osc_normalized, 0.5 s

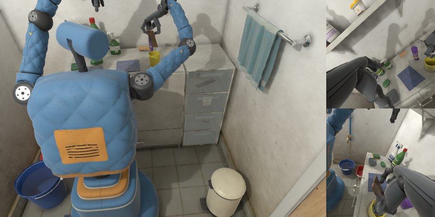R 559 -312 1044, -24 7 -97, 41 91 -3, 20, tips 17 21 108, 26 70 109, 6 45 64, -14 43 57. L 526 -49 1215, -5 0 -100, -100 0 5, 96, tips 17 13 122, 29 -106 123, 6 -107 125, -18 -107 121. Camera -639 -290 1501, 75 -5 -66, -8 -100 -2

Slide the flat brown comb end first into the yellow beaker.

[0.026, -0.017, -0.389, 0.086, 0.347, 0.010, 0.89, 0.000, 0.000, 0.000, 0.000, 0.000, 0.000, 0.000, 0.000, 0.000, 0.000, 0.000, 0.000, 0.000, 0.000, 0.000, 0.000, 0.000, 0.000, -1.00, 0.000, 0.000, 0.000, 0.000, 0.000, 0.000, 0.000, 0.000, 0.000, 0.000, 0.000, 0.000]
